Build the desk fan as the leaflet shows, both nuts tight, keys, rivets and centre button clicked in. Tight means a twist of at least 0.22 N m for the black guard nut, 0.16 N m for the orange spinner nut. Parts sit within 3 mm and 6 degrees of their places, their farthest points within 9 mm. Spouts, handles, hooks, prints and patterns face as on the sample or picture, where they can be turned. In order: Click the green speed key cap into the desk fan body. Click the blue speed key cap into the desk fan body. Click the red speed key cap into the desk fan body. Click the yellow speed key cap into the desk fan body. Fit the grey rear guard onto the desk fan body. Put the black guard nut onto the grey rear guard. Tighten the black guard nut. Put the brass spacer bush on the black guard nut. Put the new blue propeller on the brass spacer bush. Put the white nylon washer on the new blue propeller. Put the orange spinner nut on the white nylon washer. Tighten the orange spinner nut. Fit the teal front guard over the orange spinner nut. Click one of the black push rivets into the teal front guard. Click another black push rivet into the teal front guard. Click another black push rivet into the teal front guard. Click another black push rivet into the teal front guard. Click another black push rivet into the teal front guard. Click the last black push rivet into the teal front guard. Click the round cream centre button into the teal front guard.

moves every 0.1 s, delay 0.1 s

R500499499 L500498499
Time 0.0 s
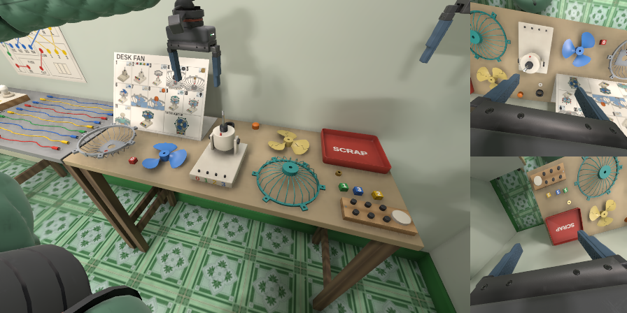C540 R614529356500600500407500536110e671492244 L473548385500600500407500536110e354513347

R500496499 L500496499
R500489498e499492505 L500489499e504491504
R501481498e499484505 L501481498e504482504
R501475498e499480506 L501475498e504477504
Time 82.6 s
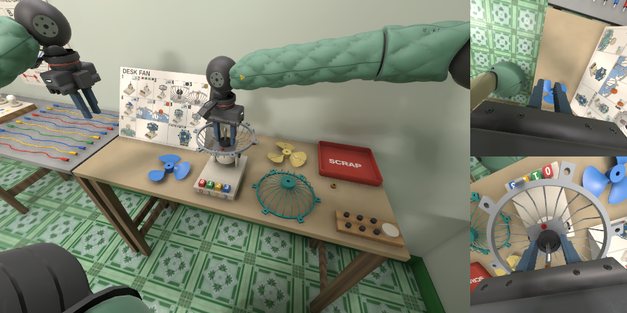C541 R491597382500600500407500537043e605517331 L396569377500600500528500596020e316566295

R500498499500500500490
R500498499500501500490
hold
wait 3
R500498499500516500500
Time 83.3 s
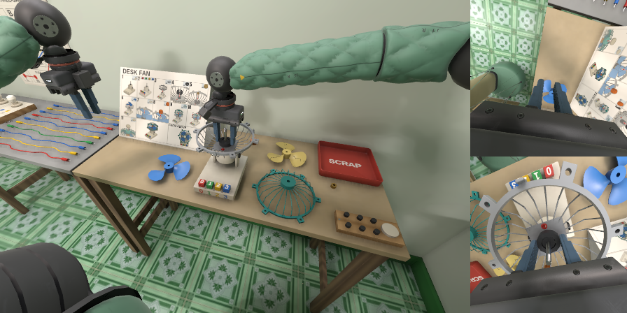C540 R491597382500600500407500537043e605517331 L396569377500600500528500596020e316566295

R500498499500533500500
R500498499500544500500e491489500
R500498499500551500500
R500498499501553500500
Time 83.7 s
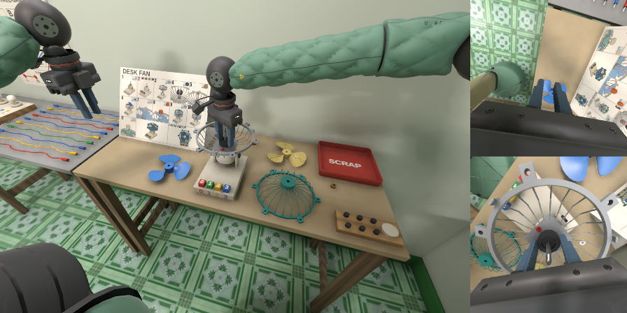C540 R491597382500600500438500578043e603513330 L396569377500600500528500596020e316566295

R500498499500555500500e487485499
R500498499500555500500
R501498499501554500500e486482497
R501498499501553500500
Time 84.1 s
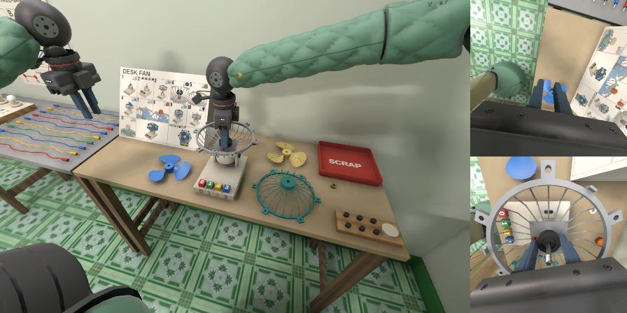C540 R491597382500600499515501599043e600505328 L396569377500600500528500596020e316566295

R501498498500555500500
R501498498500554500500e482480497
R500498498500554499500
R500499498500554499500
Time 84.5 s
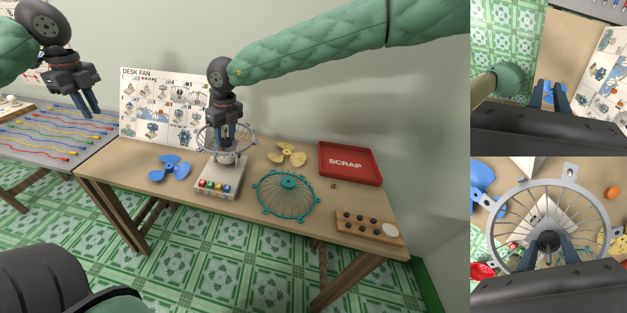C541 R491597382500600500583501555043e595496325 L396569377500600500528500596020e316566295

R500498498500554500500e478480495
R500498498500554500500
R500499498500554500500
R500499498500555500500
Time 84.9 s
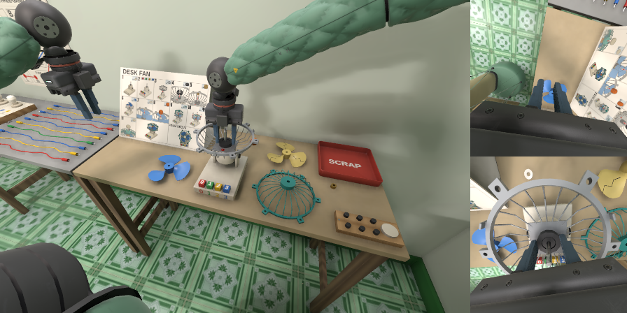C540 R491597382500600499597500477043e588485322 L396569377500600500528500596020e316566295

R500499498500554500500e468478491
R500499498500554500500
R500498498500554499500
R500499498500554499500
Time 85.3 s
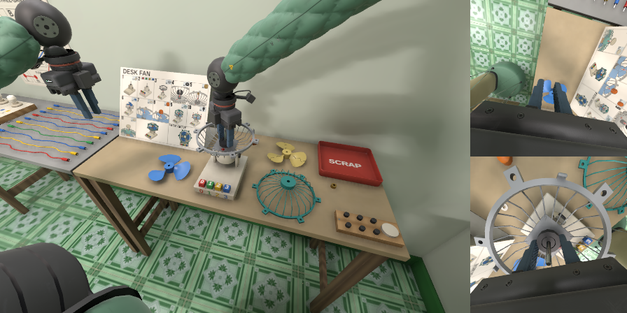C540 R491597382499600500549500413042e576473316 L396569377500600500528500596020e316566295

R500499498500552500500
R500499498500546500500
R500499498500539499511
R500499498500523500500
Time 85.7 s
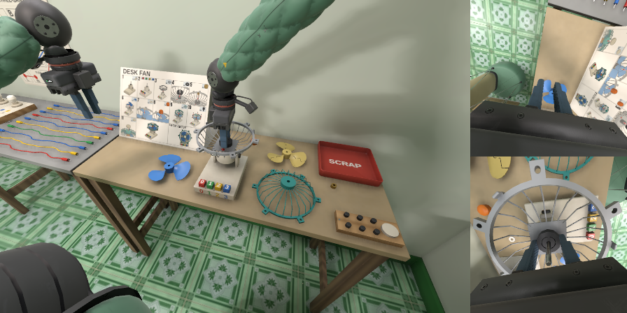C540 R491597382500600500476500403042e562463310 L396569377500600500528500596020e316566295

R500498498500508500500
hold
R501499499500500500500
R501499499
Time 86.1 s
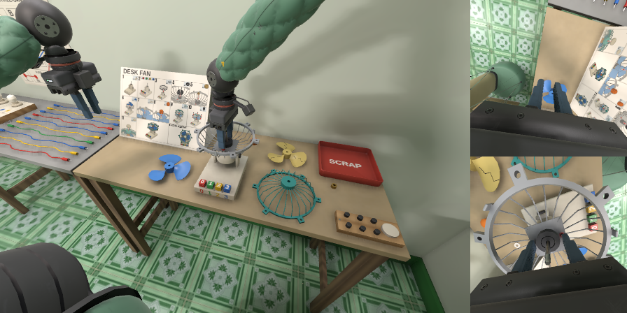C540 R491597382500600500463500407053e557461308 L396569377500600500528500596020e316566295

hold
hold
hold
R501498498500484500500
R501498498500467500500
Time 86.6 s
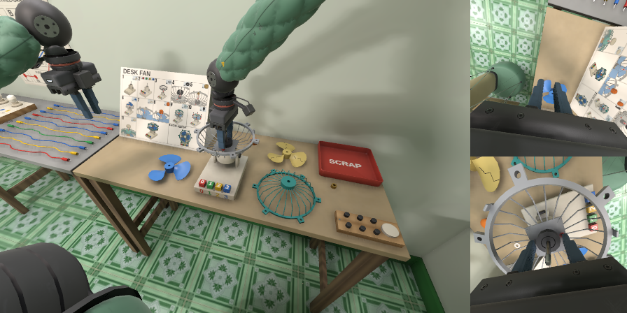C540 R491597382500600500467500406053e557461308 L396569377500600500528500596020e316566295

R501499499500456500500
R501499499500449500500
R500499499500448500500
R500498499500446500500
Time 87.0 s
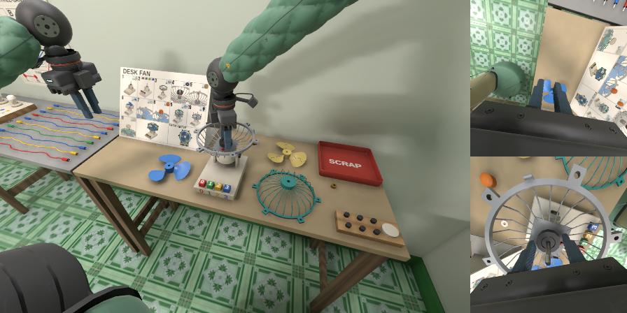C540 R491597382500600500535500406053e570468313 L396569377500600500528500596020e316566295

R500498499500446500500
R501499499500446501500
R501499499500446501500
R501499499500446500500
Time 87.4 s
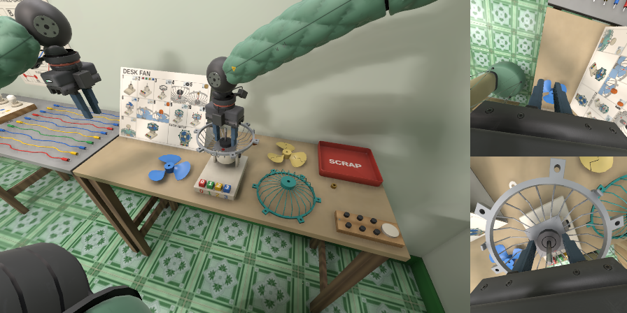C540 R491597382500600499593500463053e583480319 L396569377500600500528500596020e316566295

R500499498500447500500
R500499498500447500500e512529513
R501498499500446500500
R500498499500447500500
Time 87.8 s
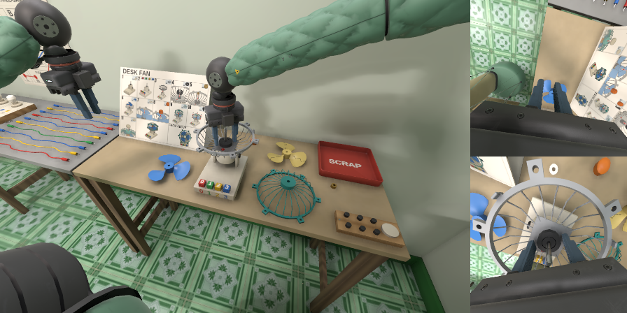C541 R491597382501600499590500543053e593491324 L396569377500600500528500596020e316566295

R500499499500446501500e509528511
R501499499500447501500
R501499498500447500500
R501499498500447500500
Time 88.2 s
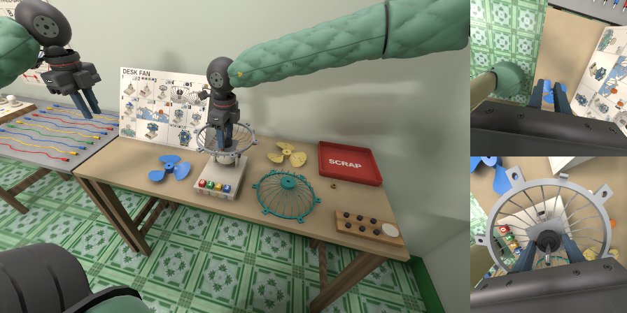C540 R491597382500600500530500595053e599502327 L396569377500600500528500596020e316566295

R500498499500446500500e503523508
R500498499500445500500
R500498499500445500500
R501499498500448500500e502520506
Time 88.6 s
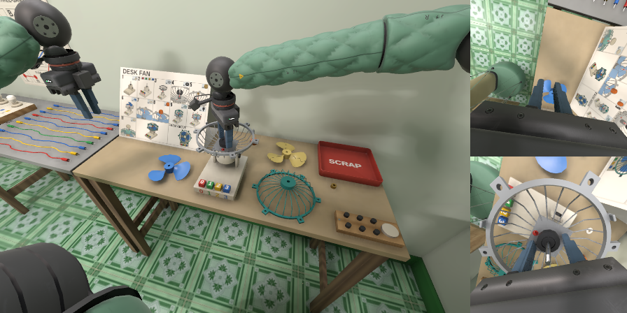C540 R491597382500600500451500587053e603511330 L396569377500600500528500596020e316566295

R501499499500453500500
R500499499500462500460
R500499499500478500460
R501498498500492500460
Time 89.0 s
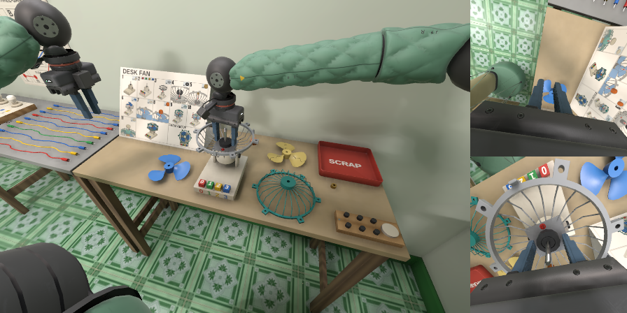C541 R491597382500600500408500540053e605518331 L396569377500600500528500596020e316566295

R501498498
R500498499500500500490
R500498499500500500490
R500498499501500500490
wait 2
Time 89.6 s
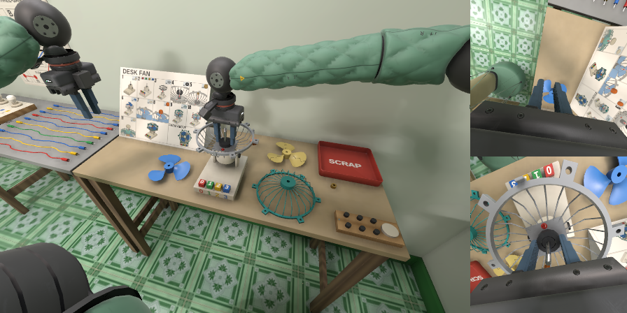C541 R491597382501600500407501536042e605518331 L396569377500600500528500596020e316566295

hold
R500498499500516500500
R500498499500534500500e493492500
R500498499501545500500
R500498499501551500500
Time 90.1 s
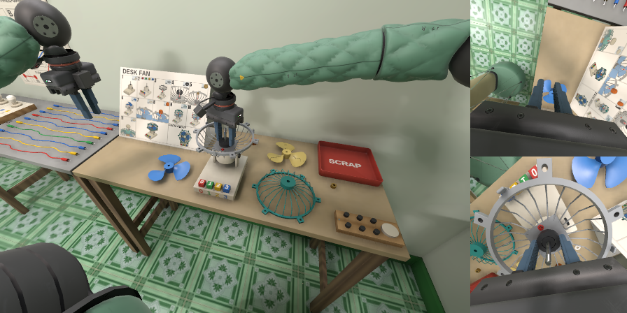C540 R491597382500600500424501565042e604516331 L396569377500600500528500596020e316566295

R500498499501554500500e490486499
R500498499501553500500
R500499499501553500500e488484498
R500499499501554500500
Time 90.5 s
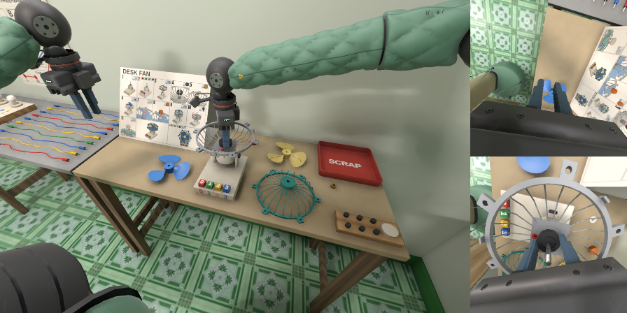C540 R491597382500600500495501600042e601509329 L396569377500600500528500596020e316566295

R500499499501554500500e486482497
R500499499501554500500
R500499499501554500500e483481497
R500499499501554500500
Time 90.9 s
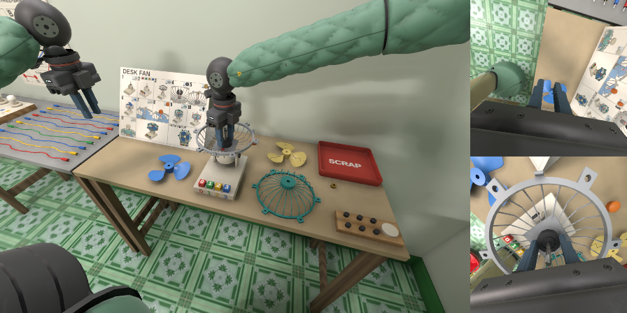C540 R491597382500600499570500572042e597499327 L396569377500600500528500596020e316566295

R500499499501554500500e480480496
R500499499501555500500
R500499499500553499500e476479494
R500499499500553499500
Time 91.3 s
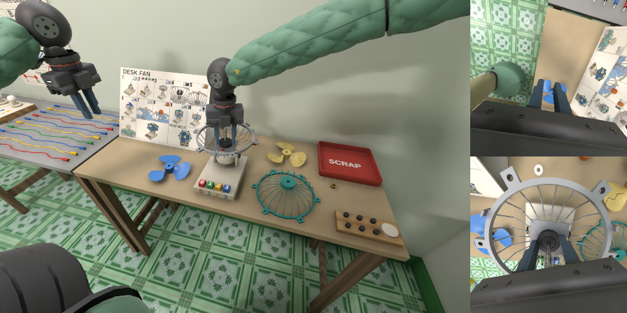C540 R491597382500600499600500496042e591489323 L396569377500600500528500596020e316566295

R500499499501553499500
R500499499501555499500
R500499499500555499500
R500499499500554499500e464478491
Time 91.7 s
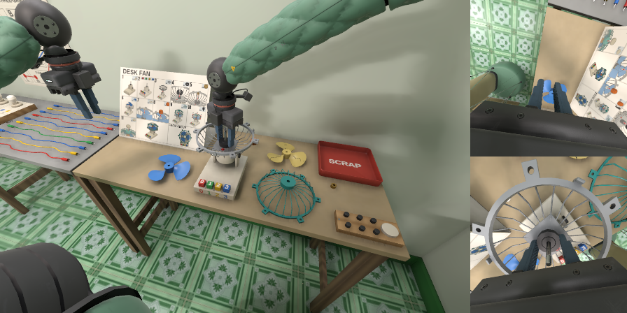C540 R491597382499600500566500425042e581478319 L396569377500600500528500596020e316566295

R500499498500554499500
R500499498500552499500
R500499498500547499500
R500499498500539499511
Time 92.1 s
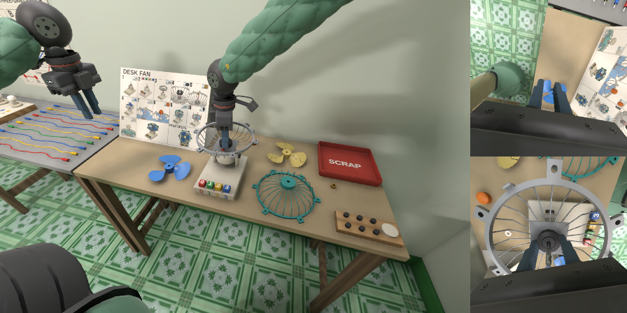C540 R491598382499600500491500400042e567467312 L396569377500600500528500596020e316566295

R500499498500522500500
R500499498500508500500
hold
R502498499
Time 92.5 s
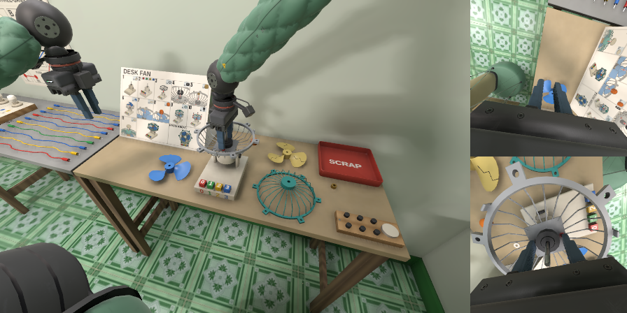C540 R491598382499600500463500407053e560463309 L396569377500600500528500596020e316566295

hold
hold
hold
hold
R501499499500484500500
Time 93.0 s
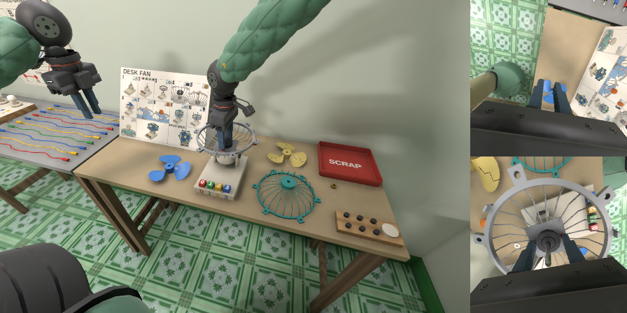C540 R491598382500600500463500407053e559462309 L396569377500600500528500596020e316566295

R501499498500467500500
R501499499500456500500
R500498499500449500500
R500498499500447500500
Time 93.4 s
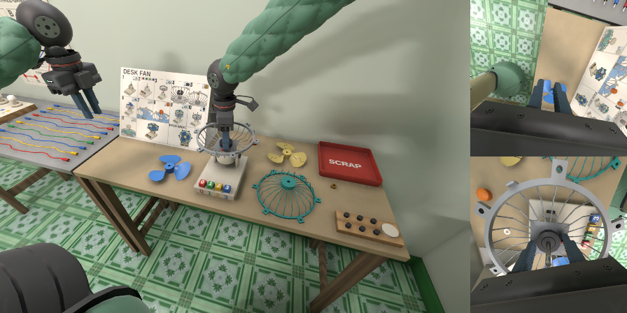C540 R491598382500600500515500401053e568467313 L396569377500600500528500596020e316566295

R500498499500446500500
R500498498500447500500
R501499498500446500500
R501499499500447500500
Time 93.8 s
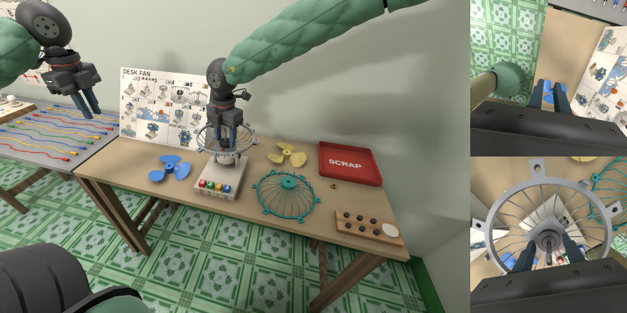C540 R491597382500600500583500444053e582478319 L396569377500600500528500596020e316566295

R500499499500446501500
R500498499500447501500e515530513
R501499498500447500500
R500498498500447500500
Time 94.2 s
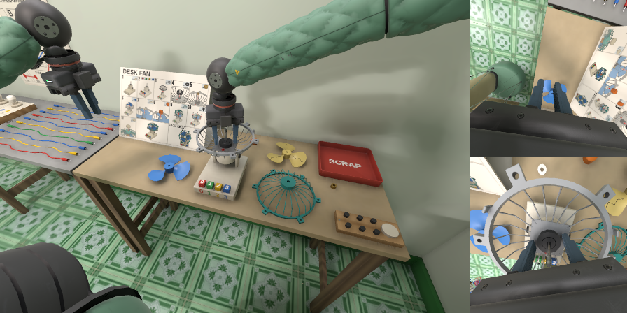C541 R491597382500600499597500523053e592490324 L396569377500600500528500596020e316566295

R500499499500446500500
R501499499500446500500e508527510
R501499499500446500500
R500498499500446500500
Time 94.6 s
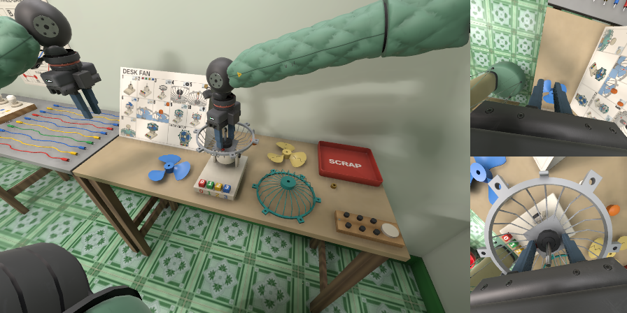C541 R491597382500600500549500587053e598501327 L396569377500600500528500596020e316566295

R500499499500447500500e505523508
R501499499500446500500
R501498498500447500500
R501499498500446500500e503522506
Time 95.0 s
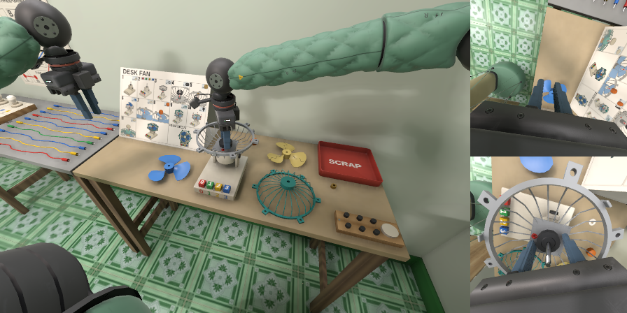C540 R491598382501600500470500595053e602510329 L396569377500600500528500596020e316566295

R500499499500447500500
R500499499500453500500
R500498499500462500460e499514505
R501498498500478500460
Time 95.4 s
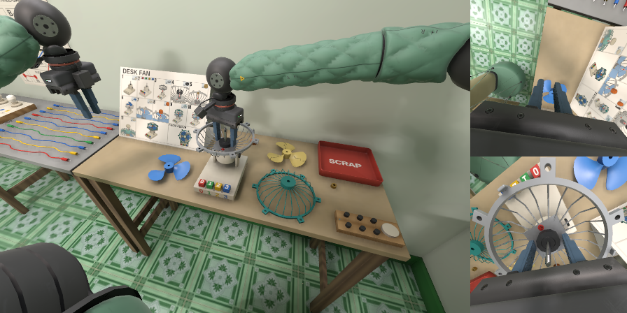C541 R491597382500600500413500549053e605517331 L396569377500600500528500596020e316566295

R500498498500492500460
R500498499500498500490
R500498499500500500490
R500498499500501500490
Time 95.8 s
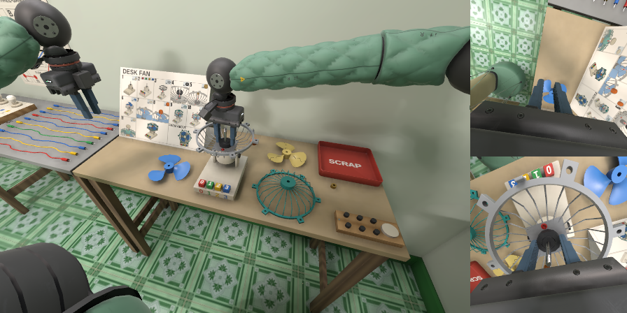C540 R491597382500600500407500536042e605519331 L396569377500600500528500596020e316566295

hold
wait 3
R500498499500516500500
R500498499500533500500
R500499499500545501500e492490500
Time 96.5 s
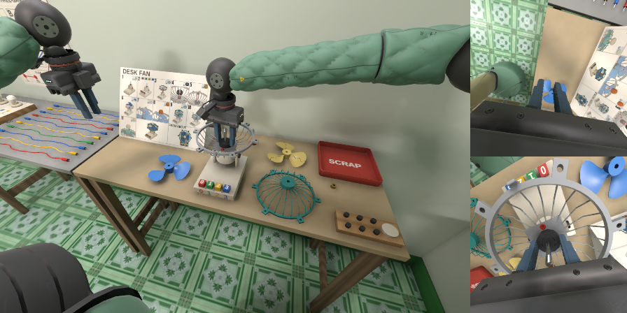C540 R491597382501600500414500551042e605518331 L396569377500600500528500596020e316566295

R500499499500551501500
R500499499500554500500
R500499499501554500500e489486499
R500499499501554500500
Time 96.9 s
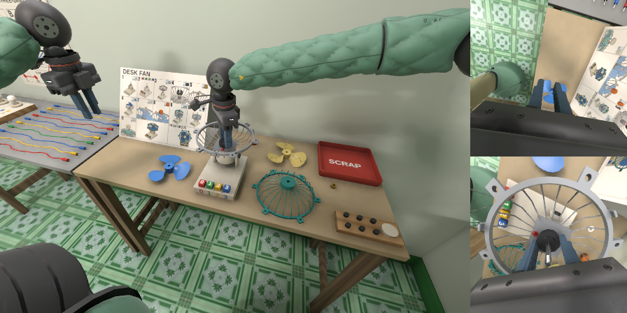C540 R491598382500600500473501596042e603512330 L396569377500600500528500596020e316566295

R500499499501555500500e487483498
R500499499501554500500
R500499499501553500500e485482497
R500499499501554500500
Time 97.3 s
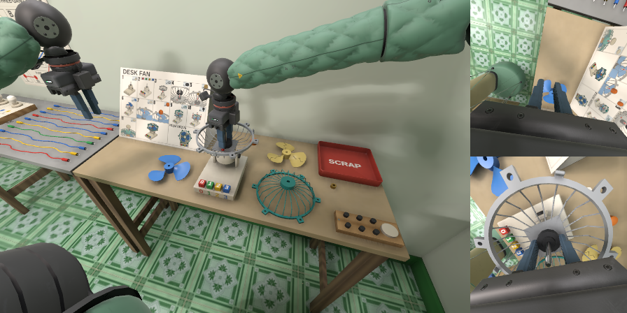C540 R491598382500600499553501585042e599503328 L396569377500600500528500596020e316566295

R500499499501554500500
R500499499501554500500e480480496
R500499499500553500500
R500499499500554500500
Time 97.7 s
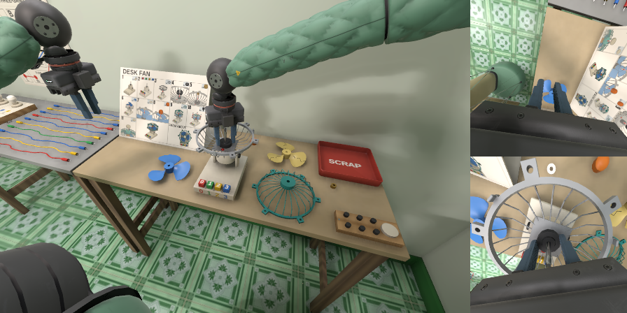C540 R491598382500600499598501519042e593493325 L396569377500600500528500596020e316566295

R500499499500554499500e474478494
R500499499500554499500
R500499499500553499500
R500499499500546499500
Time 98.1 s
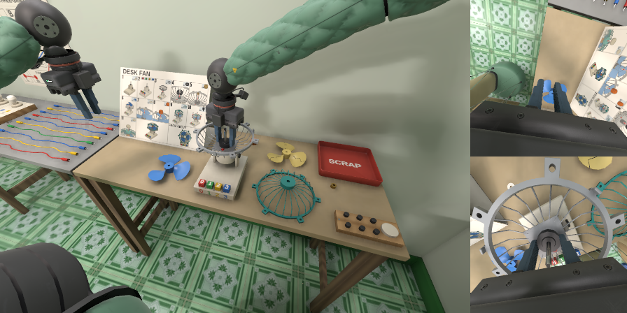C540 R491598382499600499581500442042e585482321 L396569377500600500528500596020e316566295

R500499499500540499500
R500499499500530499500
R501499499500523499500
R501499499500517499500
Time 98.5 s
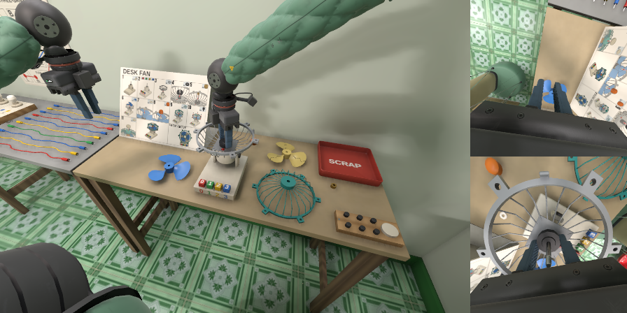C540 R491598382499600500538500408042e577474317 L396569377500600500528500596020e316566295

R500499499500512499500
R500499499500507500500
R500499499500503500500
hold
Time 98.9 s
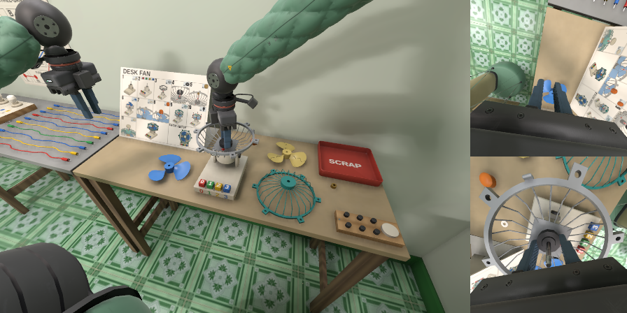C540 R491598382500600500525500403042e573471315 L396569377500600500528500596020e316566295

hold
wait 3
R500499499500501500513
hold
hold
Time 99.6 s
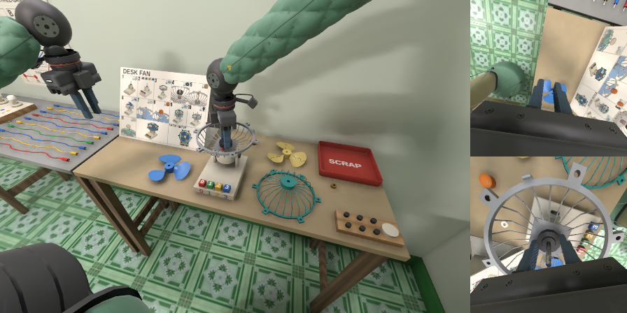C540 R491598382500600500524500403050e573471315 L396569377500600500528500596020e316566295

hold
R501492498
R501482498
R502471498
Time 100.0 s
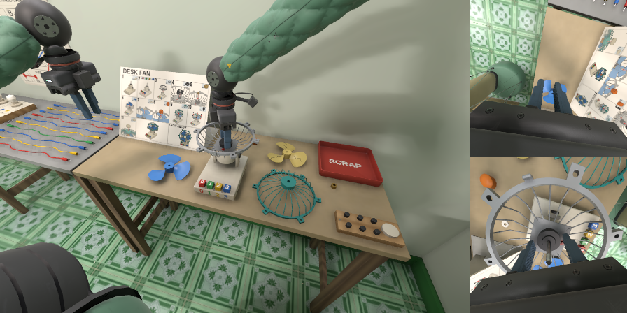C541 R491596382500600500523500403055e573471315 L396569377500600500528500596020e316566295

R503460498500499500500
R510459497501495500474
R522469493500489500500
R538483490500483500500
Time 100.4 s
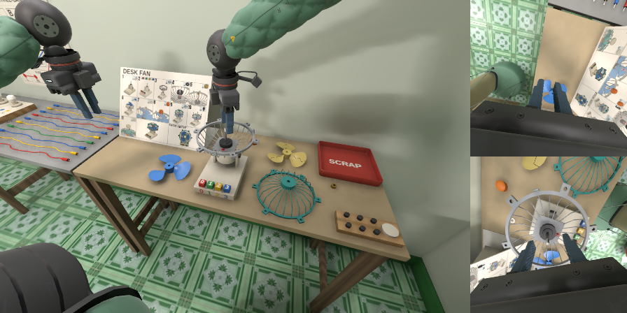C540 R494580381500600500529500404049e578465309 L396569377500600500528500596020e316566295

R552496487500476501500
R560507485500471500500
R561515484500471500500e554520494
R558519484500472500500e551522493
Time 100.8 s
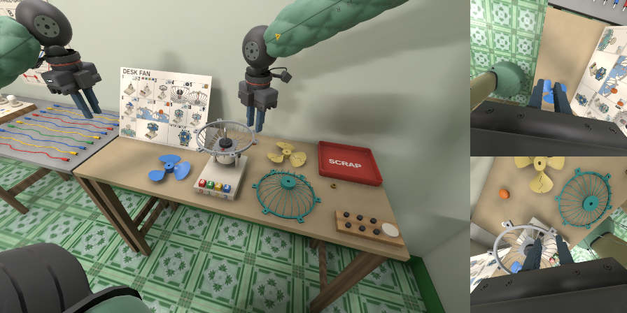C540 R517581376500600500563500422029e601467303 L396569377500600500528500596020e316566295

R557521484500472499500e551525492
R558524485500472499500e550528491
R558526485500472500500e549530488
R556527485499473500500e545530487
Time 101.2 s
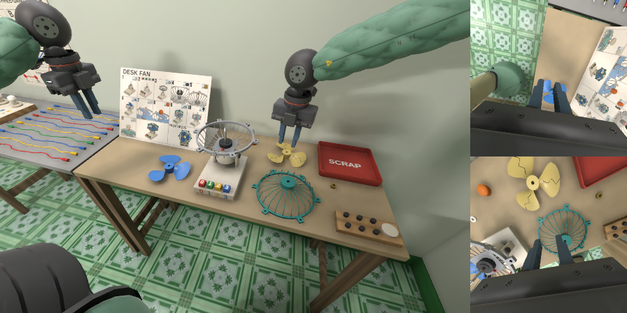C540 R543591369500600500589500455029e626476297 L396569377500600500528500596020e316566295

R556529485499473499500e543531486
R555530486500473499500e541532485
R553532486500474500500e539532483
R547530487500477500500e539539484
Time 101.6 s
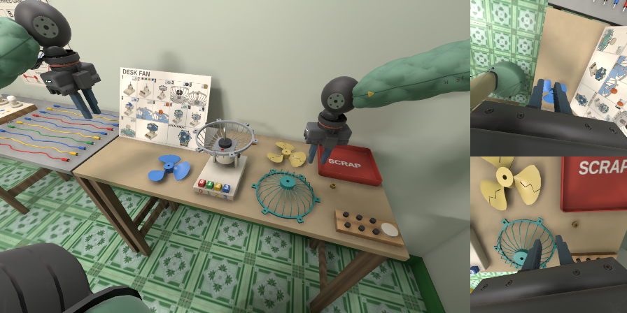C540 R567605363500600500600500495029e646489288 L395569377500600500528500596020e315566295

R540528489500481500500e537545486
R529523492500486500500e524534491
R516515495500492500500e513523497
R507507497501496499500e507517501
